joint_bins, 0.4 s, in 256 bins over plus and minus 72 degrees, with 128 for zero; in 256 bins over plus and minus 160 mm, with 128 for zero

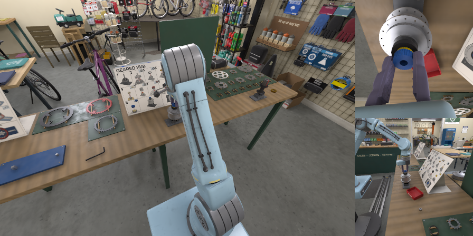R joints -3 33 -18 92 -7 67 39, 593 -81 145, 0 0 -100, 97 26 0, 26. Torso joints 531. Camera 14 151 641, 64 -29 -71, -41 -91 0

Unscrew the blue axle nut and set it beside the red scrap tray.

142 125 151 131 115 125 54 0 128
